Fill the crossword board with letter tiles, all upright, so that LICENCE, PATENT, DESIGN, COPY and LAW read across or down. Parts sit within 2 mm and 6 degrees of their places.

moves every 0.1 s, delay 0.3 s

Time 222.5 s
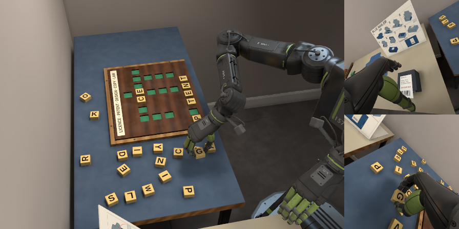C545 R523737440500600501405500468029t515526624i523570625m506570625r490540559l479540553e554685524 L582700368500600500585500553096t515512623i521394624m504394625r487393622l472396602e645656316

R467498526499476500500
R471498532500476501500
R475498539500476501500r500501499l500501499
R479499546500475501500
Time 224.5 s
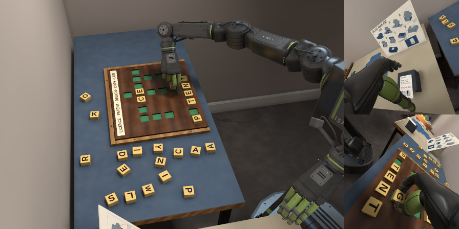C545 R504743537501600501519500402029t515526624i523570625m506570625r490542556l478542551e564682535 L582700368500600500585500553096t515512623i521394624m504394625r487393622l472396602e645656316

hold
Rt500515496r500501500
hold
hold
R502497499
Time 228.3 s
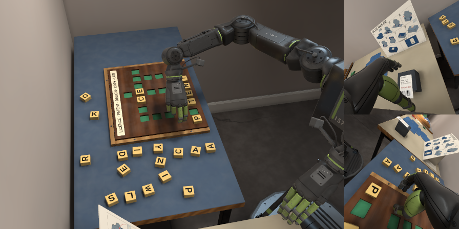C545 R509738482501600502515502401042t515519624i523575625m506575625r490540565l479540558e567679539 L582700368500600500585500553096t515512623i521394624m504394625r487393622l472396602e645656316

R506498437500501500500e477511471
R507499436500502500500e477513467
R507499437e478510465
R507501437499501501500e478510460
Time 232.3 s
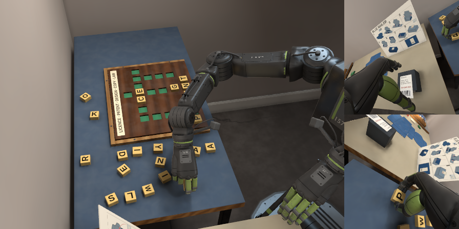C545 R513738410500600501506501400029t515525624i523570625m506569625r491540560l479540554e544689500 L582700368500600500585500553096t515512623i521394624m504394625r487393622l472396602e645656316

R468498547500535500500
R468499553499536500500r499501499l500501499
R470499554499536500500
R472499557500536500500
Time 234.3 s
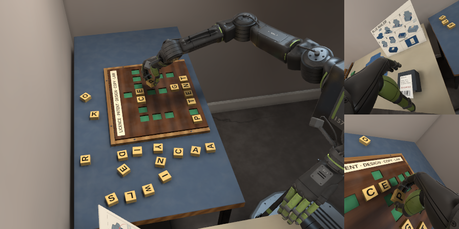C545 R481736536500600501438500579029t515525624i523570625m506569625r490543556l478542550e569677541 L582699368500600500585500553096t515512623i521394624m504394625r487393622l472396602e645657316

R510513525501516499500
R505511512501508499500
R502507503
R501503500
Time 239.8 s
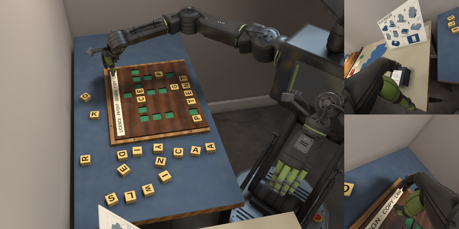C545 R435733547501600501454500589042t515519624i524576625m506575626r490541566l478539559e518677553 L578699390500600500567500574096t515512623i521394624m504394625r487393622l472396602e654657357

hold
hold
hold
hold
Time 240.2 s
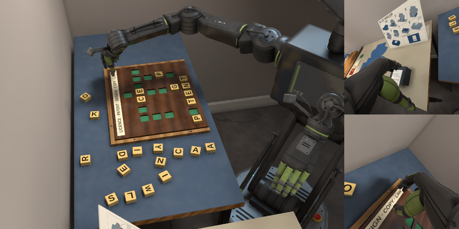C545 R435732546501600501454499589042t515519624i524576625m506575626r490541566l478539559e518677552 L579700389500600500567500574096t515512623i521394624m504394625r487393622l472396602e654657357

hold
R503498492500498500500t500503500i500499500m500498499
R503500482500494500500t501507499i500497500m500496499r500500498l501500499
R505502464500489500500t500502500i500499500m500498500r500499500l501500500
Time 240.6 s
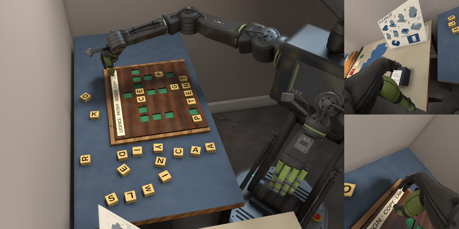C545 R435733547501600501454499589042t515519624i524576625m506575626r490541566l478539559e518677552 L578699390500600500567500574096t515512623i521394624m504394625r487393622l472396602e653657357

R508502449500484500500t500498500m500501500r500500501
R510502438500480500500l500500501
R510502434500479500500m500501500
R510503432500479500500
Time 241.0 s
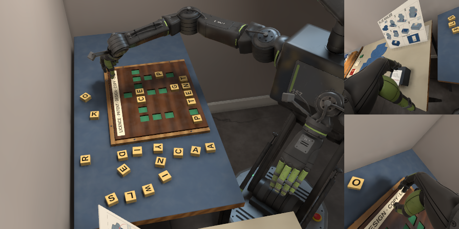C545 R436733539501600501446500584035t515523624i524574625m506572625r490540565l479539559e518677552 L578699390500600500567500574096t515512623i521394624m504394625r487393622l472396602e653657357

R510503433500479501500
R510503433500478500500
R510503433500479500500
R510502432499479500500e488506471
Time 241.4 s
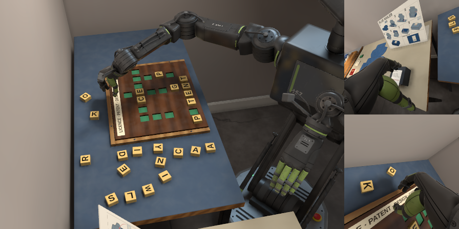C545 R439735511501600502424500565040t515520624i524574625m506574625r490540566l479539560e514680547 L579700390500600500567500574096t515512623i521394624m504394625r487393622l472396602e653657357

R510502432499479500500
R510500433500479501500
R510500433500478501500
R509499433499478500500
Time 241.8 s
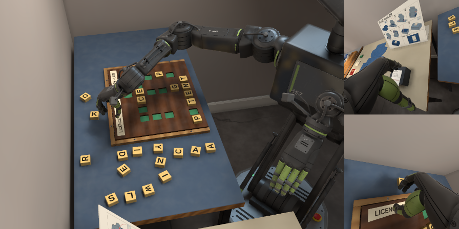C545 R443737481501600502407500537040t515520624i524574625m506574625r490540566l479539560e509684535 L578700390500600500567500574096t515512623i521394624m504394625r487393622l472396602e653657357

R509498433499479500500
R510498434500479500500
R511499432500479501500e499502453
R510501433499479501500e502501452
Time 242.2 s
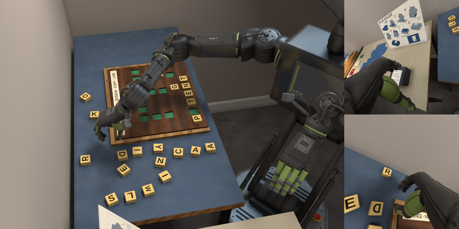C545 R447738452500600502400500505040t515520624i524574625m506574625r490540566l479539560e506687519 L578699390500600500567500574096t515512623i521394624m504394625r487393622l472396602e653657357

R509503435499479501500e505502449
R508507442500482500500
R507508453500485500500 L501499501
R505507471499491501500
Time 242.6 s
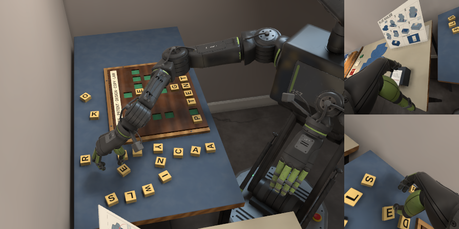C545 R450739422500600502403500474040t515520624i524574625m506574625r490540566l479539560e505688499 L578699390500600500567500574096t515512623i521394624m504394625r487393622l472396602e653656357

R503504487499496501500
R501502498
hold
hold
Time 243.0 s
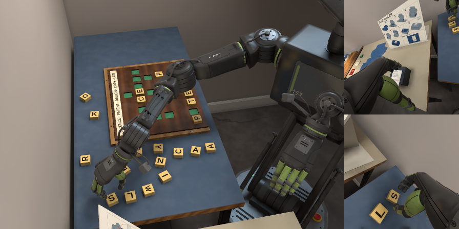C545 R453743401499600502412500453040t515520624i524574625m506574625r490540566l479539560e509690481 L578700390500600500567500574096t515512623i521394624m504394625r487393622l472396602e653656357

hold
hold
hold
R501499502
hold
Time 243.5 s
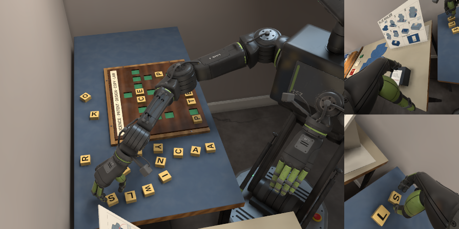C545 R453743401499600502412500452040t515520624i524574625m506574625r490540566l479539560e510690481 L578699390500600500567500574096t515512623i521394624m504394625r487393622l472396602e653656357

hold
hold
R499504500
R497509500500499500500
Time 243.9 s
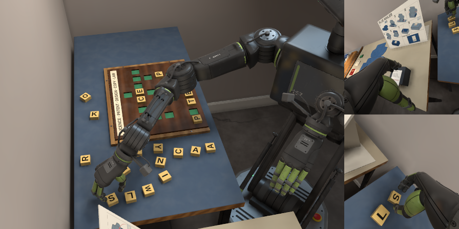C545 R453743401499600502412500452040t515520624i524574625m506574625r490540566l479539560e509690481 L578699390500600500567500574096t515512623i521394624m504394625r487393622l472396602e653656357

R497512500
R499512500t500505500i500495500m500496500
R501510500
R501507500i500495500m500496500
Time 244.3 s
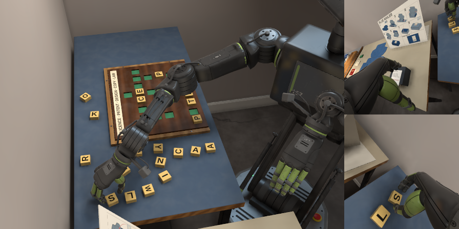C545 R452746401500600502412501452040t515520624i524574625m506574625r490540566l479539560e510691480 L578700390500600500567500574096t515512623i521394624m504394625r487393622l472396602e653656357

R501503501t500503500i500495500m500496500
R501502501t500499500i500501500m500495500
Rt500505499i499498499m500498499r500500499l500500499
Rt501512497i499495498m500497498r500500497l500500498
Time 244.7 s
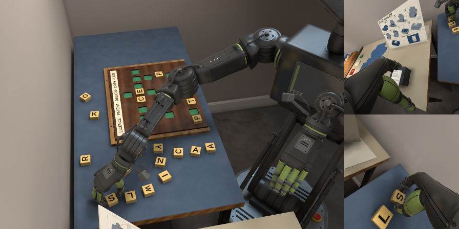C545 R452750401499600502412500452032t515523624i524570625m506570625r490540566l479539560e511693479 L578699390500600500567500574096t515512623i521394624m504394625r487393622l472396602e653656357

Rt502518496i499492498m500495498l501500497
Rr500500497
R501497501t501516496m500493498r500500497l501501497
R501485501r500500497
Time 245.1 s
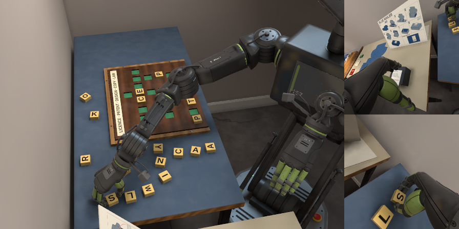C545 R452751401499600502412500452030t515524624i523569625m506569624r490540564l479539558e511693479 L578699390500600500567500574096t515512623i521394624m504394625r487393622l472396602e653656357

R501471501i499492498m499493498r500500497l500500498
R503464505500499500500r500500497l500500498
R504467512500497500500e492486518
R507479528500492500500r500501497l500501498e488492537
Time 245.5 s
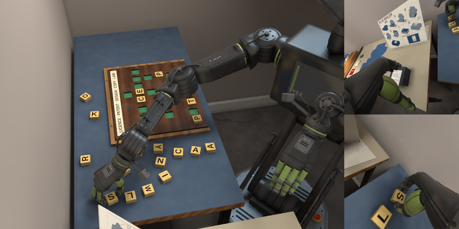C545 R452747401499600502412500452029t515525624i523569625m507569625r490540561l479540555e511693480 L578700390500600500567500574096t515512623i521394624m504394625r487393622l472396602e653656357

R510490545500487500500e488498557
R513498558500484499500e492500569
R514498564500482499500r499501499l500501499
R515499566500482499500
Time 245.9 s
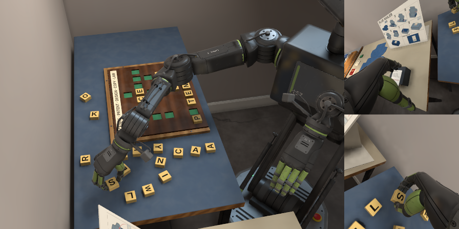C545 R454736412499600502418500442029t515525624i523569625m506569625r491541557l479540552e505688497 L579700390500600500567500574096t515512623i521394624m504394625r487393622l472396602e653656357

R516499566500481500500
R516499566500481500500
R515499565500481499500
R515499565500481499500
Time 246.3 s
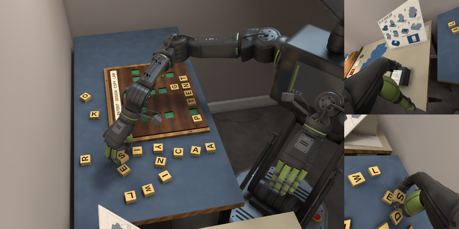C545 R460736440499600502436501423029t515525624i523569625m506569625r490542556l478541551e507686528 L578699390500600500567500574096t515512623i521394624m504394625r487393622l472396602e653656357

R515499565500481499500
R515499566500481499500
R514499566500481499500
R514499565500481500500
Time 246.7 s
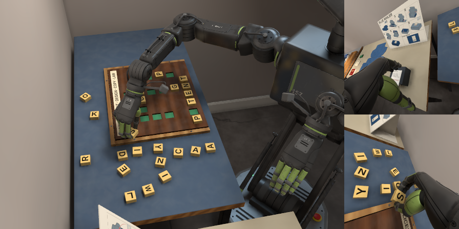C545 R465736464499600502457501410029t515525624i523569625m506569625r490542556l478541551e514681546 L578699390500600500567500574096t515512623i521394624m504394625r487393622l472396602e653656357

R514499565500482500500e525484525
R514499566500482499500
R514500564500482499500
R513504564500482500500
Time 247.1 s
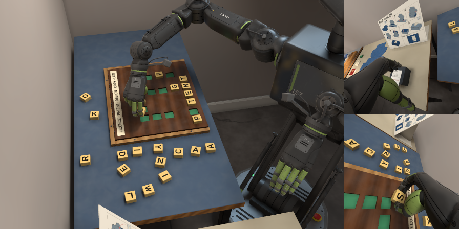C545 R472736496500600502486502401029t515525624i523569625m506569625r490542556l478541551e529669565 L578699390500600500567500574096t515512623i521394624m504394625r487393622l472396602e653656357

R512509559500483500500
R510512545501487500500
R507513529501491500500
R503511514
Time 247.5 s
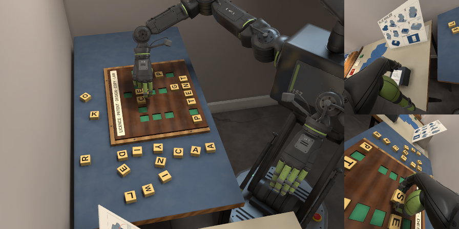C545 R477737520500600501509501400029t515525624i523569625m506569625r490542556l478541551e536666570 L578699390500600500567500574096t515512623i521394624m504394625r487393622l472396602e653656357

R501508505
R500504500
hold
hold
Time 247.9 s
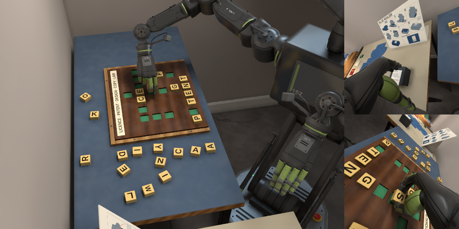C545 R479743531500600501520501402029t515525624i523569625m506569625r490542556l478541551e537666571 L578699390500600500567500574096t515512623i521394624m504394625r487393622l472396602e653656357

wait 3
R501499499
hold
hold
R501498499
hold
hold
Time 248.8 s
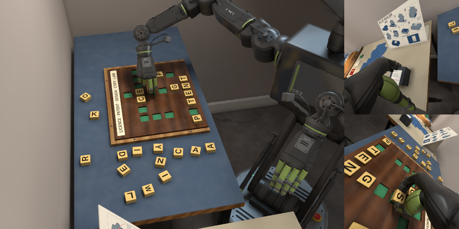C545 R479743531500600502520502402029t515525624i523569625m506569625r490542556l478541551e537666571 L578699390500600500567500574096t515512623i521394624m504394625r487393622l472396602e653656357

R501500501
R501500502
R501501502
R501502500
R501503499
R501504499t500515497r500501499
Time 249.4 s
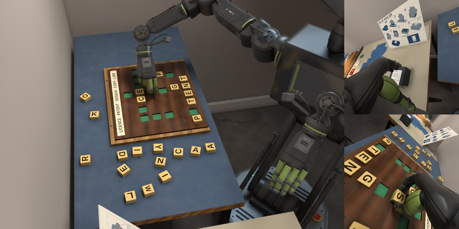C545 R479744532500600502520502402029t515525624i523569625m506569625r490542556l478541551e537666571 L578699390500600500567500574096t515512623i521394624m504394625r487393622l472396602e653656357

R501504500
R501504500
hold
hold
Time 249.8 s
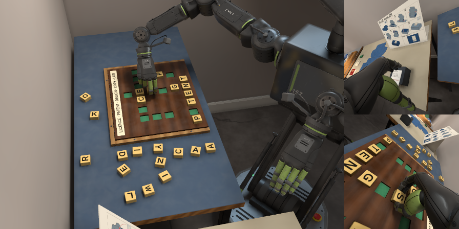C545 R479746532500600502520502402029t514525624i523569625m506569625r490542556l478541551e536667571 L578699390500600500567500574096t515512623i521394624m504394625r487393622l472396602e653656357

hold
Rt501508498i500496499m500496499
R501498499t501500500i500499500m500499500
R501497499t500498500i500502500m500502500
R501495500t500496500i500504500m500504500
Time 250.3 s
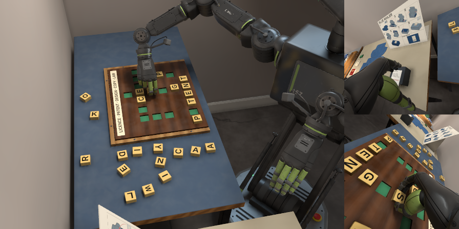C545 R479747532500600502520502402030t514525624i523569625m506569625r490543556l478541551e536667571 L578699390500600500567500574096t515512623i521394624m504394625r487393622l472396602e653656357

R501490500t500495500i500506500m500506500r500499502l500499502
R501484497r500498506l501497503
R499481485r500499505l500498505
R497481470500501500500l500499503
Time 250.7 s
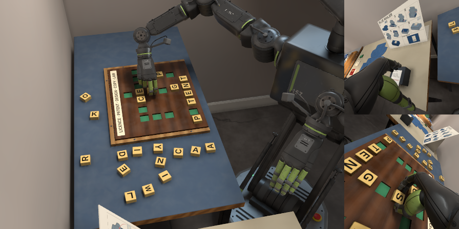C545 R479746532500600502520502402036t514521624i523572625m506572625r490543556l478541551e536667571 L578699390500600500567500574096t515512623i521394624m504394625r487393622l472396602e653656357

R495487450500503500500t501500500r500500502l500500502
R495493436500505500500r500500502l501500502
R499497430500505500500r500500502
R503498430500504500500r500500502l501500502
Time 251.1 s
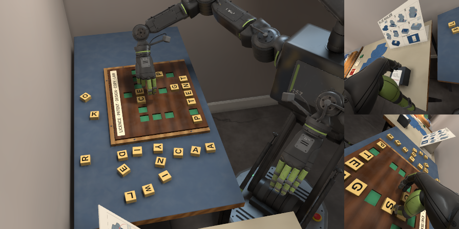C545 R478739523500600502519502402043t514518624i523575625m506576625r490541561l478539556e536666571 L579699390500600500567500574096t515512623i521394624m504394625r487393622l472396602e653656357

R508499432500504500500r500500502
R512499433499505500500r500500502l500500502
R517501436499505501500
R520504439500505501500r500499501
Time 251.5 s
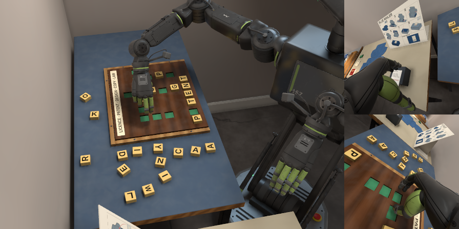C545 R477738493500600502512502401043t515518624i523576625m506576625r490541564l479539558e528670564 L578699390500600500567500574096t515512623i521394624m504394625r487393622l472396602e653656357

R520506449500505500500
R518507459499504500500
R513507474
R507505490
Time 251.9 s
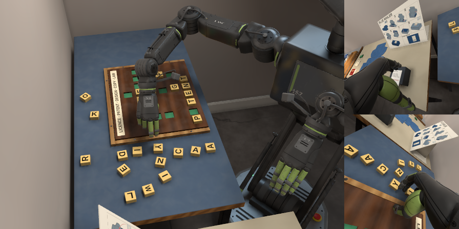C545 R485740463500600502504502400043t515518624i523576625m506576625r490540566l479539560e517679551 L578700390500600500567500574096t515512623i521394624m504394625r487393622l472396602e653656357

R504502498500501500500
R502500500
hold
hold
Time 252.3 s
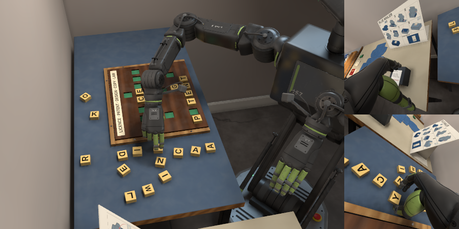C545 R489743456500600501502501400043t515518624i523576625m506576625r490540566l479539560e515681547 L578700390500600500567500574096t515512623i521394624m504394625r487393622l472396602e653656357

R500503498
R499508497
R499512497
R499513498t500506500i500495500m500494500
R500510499t500502500i500500501m500499500
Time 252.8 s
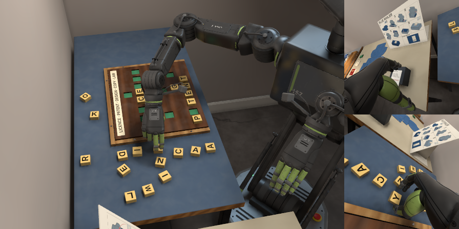C545 R488744456500600502502502400043t515518624i523576625m506576625r490540566l479539560e515681547 L578699390500600500567500574096t515512623i521394624m504394625r487393622l472396602e653656357

R501506500t500507499i500497500m500497499r500500499l500500499
R502503500t500504500i500495500m500495500r500500501l501500500
R502502500m500496500r500500501
Rt500498500i500495500m500501500
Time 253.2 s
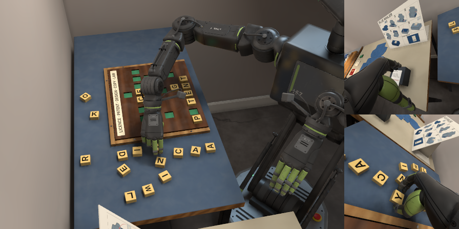C545 R488749455500600502502502400037t515521624i523573625m506572625r490540566l479539560e514683545 L578700390500600500567500574096t515512623i521394624m504394625r487393622l472396602e653656357

Rt500505499i500499500m500499500r500500499
Rt501513497i500497499m500496499r500500497l500500498
Rt502518496i499494498m500492498l500500497
R501496500i499493498r500500497
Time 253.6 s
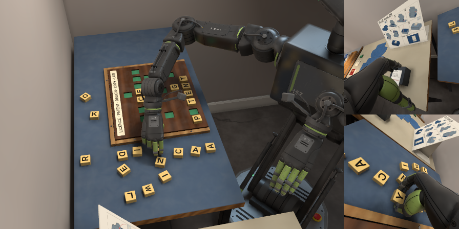C545 R488751455500600502502502400032t515523624i524569626m506570625r490540566l479539560e514683545 L578699390500600500567500574096t515512623i521394624m504394625r487393622l472396602e653656357

R501484500i499491498m500492497r500500497l501500497
R501470501r500500497
R502465504500503500500t501516496r500500497l501501498
R503467509500507500500r500500497l500500498
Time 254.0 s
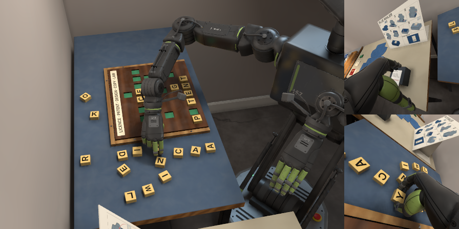C545 R488751455500600502502502400030t515526624i524570625m506570625r490540563l479539557e514683545 L578699390500600500567500574096t515512623i521394624m504394625r487393622l472396602e653656357

R504479522500518500500
R505490536500529500500r500501497l500501498
R506497546499536500500
R507499550499541500500e537476539
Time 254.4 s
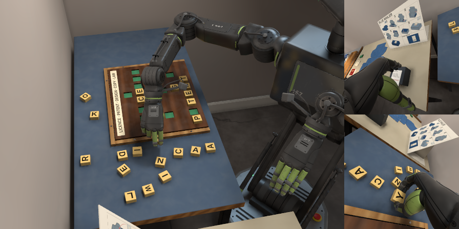C545 R488737458500600502494502400029t515525624i524569625m506570625r490540559l479539554e518678552 L578700390500600500567500574096t515512623i521394624m504394625r487393622l472396602e653656357

R507500551500543500500r499501499l500501499e536481532
R507499551500543500500e536484528
R506499552500544500500e533486522
R506500553500544500500r500502499l500501499e531490519
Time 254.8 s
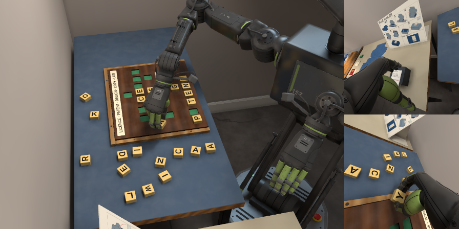C545 R490736478500600501442501418029t515525624i524569625m506570625r490541557l479540552e533668568 L578700390500600500567500574096t515512623i521394624m504394625r487393622l472396602e653657357

R505499552500544500500e526493515
R505499552500544500500e522495511
R505499553500544500500e519497508
R506500552500543499500
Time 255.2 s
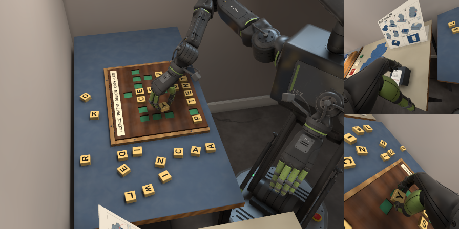C545 R493735498500600501407500462029t515525624i524569625m506570625r490542556l478541551e544664575 L579699390500600500567500574096t515512623i521394624m504394625r487393622l472396602e653657357

R506500552500543499500
R505500552501544499500
R505499552501544499500
R505500553501544499500e506503503
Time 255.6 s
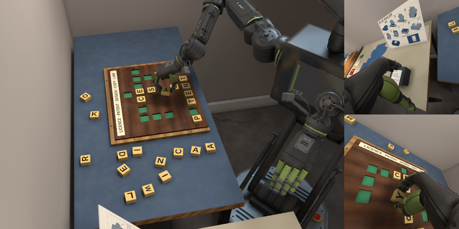C545 R495735521499600500403499525029t515525624i524569625m506570625r490543556l478542551e553662579 L579699390500600500567500574096t515512623i521394624m504394625r487393622l472396602e653656357

R505504551501542499500e504505502
R505509547501540499500e500505501
R504512535501530499500
R502513523500520500500
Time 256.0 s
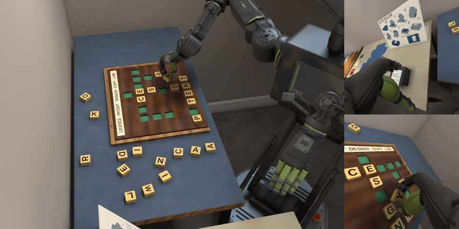C545 R497735543499600500438499578029t515525624i524569625m506570625r490543556l478542551e557661581 L579699390500600500567500574096t515512623i521394624m504394625r487393622l472396602e653656357

R501511511500510500500
R501508502
hold
R501500499501500500500
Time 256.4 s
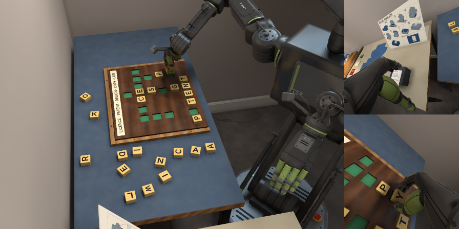C545 R499740560500600501479499598029t515525624i524569625m506570625r490543556l478542551e557663581 L578699391500600500567500574096t515512623i521394624m504394625r487393622l472396602e653657357

hold
hold
R500501499
R500503499
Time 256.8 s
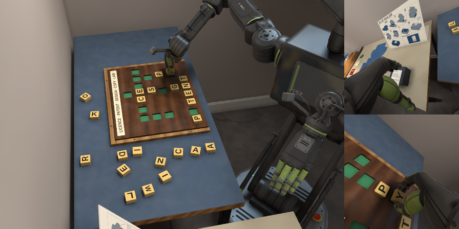C545 R499743561500600501482499598029t515525624i524569625m506570625r490543556l478542551e556663581 L579699390500600500567500574096t515512623i521394624m504394625r487393622l472396602e653657357

R500504499
R500505499
R500505499
R500504500500501500500
